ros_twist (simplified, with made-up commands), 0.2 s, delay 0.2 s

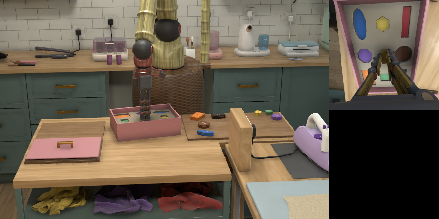R 517 -103 76, 0 0 -100, 97 26 0, 14. Camera 2557 -10 829, -94 0 -34, 0 100 -1

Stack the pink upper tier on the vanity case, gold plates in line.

twist: {linear: {x: -0.003, y: 0.000, z: 0.026}, angular: {x: 0.00, y: 0.00, z: 0.00}}
gripper: {position: 0.043}
